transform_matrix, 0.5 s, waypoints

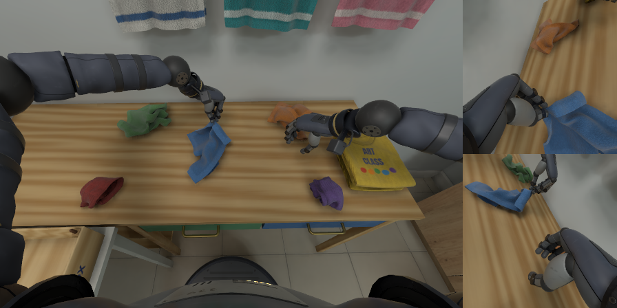R 483 -199 903, 7 6 -100, 73 68 9, 36, tips 15 21 124, 21 72 125, 4 72 125, -12 73 122, -28 75 109. L 612 60 889, -5 5 -100, -64 76 7, 0, tips 15 -38 125, 21 -53 126, 3 -52 126, -13 -47 122, -28 -49 110. Base. Head 0 54. Camera 123 0 1356, 58 0 -81, 0 -100 0
right matrix: -0.684 0.726 0.071 0.483 0.729 0.682 0.061 -0.199 -0.004 0.093 -0.996 0.903; gripper: 0.036; thumb: 0.015 0.021 0.124; index: 0.021 0.072 0.125; middle: 0.004 0.072 0.125; ring: -0.012 0.073 0.122; little: -0.028 0.075 0.109
left matrix: -0.765 -0.642 -0.051 0.612 -0.644 0.763 0.049 0.060 0.008 0.070 -0.998 0.889; gripper: 0.000; thumb: 0.015 -0.038 0.125; index: 0.021 -0.053 0.126; middle: 0.003 -0.052 0.126; ring: -0.013 -0.047 0.122; little: -0.028 -0.049 0.110
base: 0.000 0.000 0.000
head: 0.001 0.949

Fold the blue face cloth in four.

right matrix: -0.683 0.727 0.070 0.482 0.730 0.681 0.058 -0.198 -0.006 0.090 -0.996 0.902; middle: 0.004 0.073 0.125; little: -0.027 0.075 0.109
left matrix: -0.759 -0.648 -0.060 0.619 -0.651 0.756 0.066 0.058 0.003 0.089 -0.996 0.883; thumb: 0.019 -0.072 0.109; index: 0.019 -0.035 0.119; middle: 0.005 -0.042 0.121; little: -0.028 -0.050 0.109
